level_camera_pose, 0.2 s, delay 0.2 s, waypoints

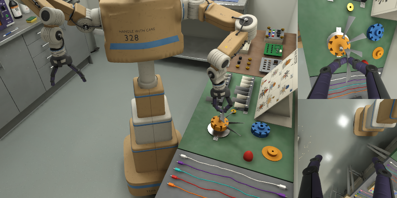R -430 642 951, 0 100 0, 99 0 11, 126, tips 0 -74 146, 0 74 147. L 311 864 927, 22 97 -8, 92 -23 -32, 0, tips 0 8 145, 0 -6 146. Base. Camera 1809, -5 63 77, 100 8 0
R393661488500600500599500511126t500500500i500500500 L578716482522597492592477468000t500500500i500500500 B500500500

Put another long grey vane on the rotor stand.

R392661488 L575728472523597496596476487000t500478486i500534477
